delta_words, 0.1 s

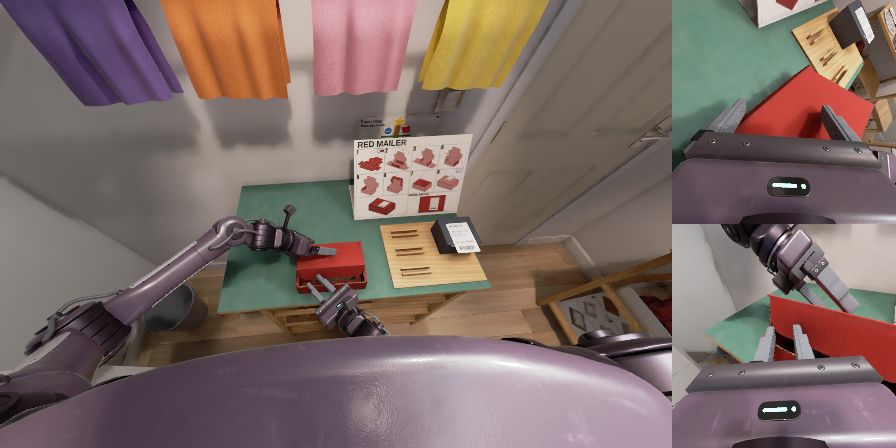R -58 632 220, -66 21 72, 74 0 67, 25. L -48 641 347, 71 67 23, 64 -46 -61, 108. Base. Head -5 56. Camera 1586, 0 83 56, 100 0 0

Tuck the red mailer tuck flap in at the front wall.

R right 1 down 11 near 3 tipaway 0 open 1 L left 1 down 5 near 4 tipaway 3 cw 4 tipleft 1 B500500500
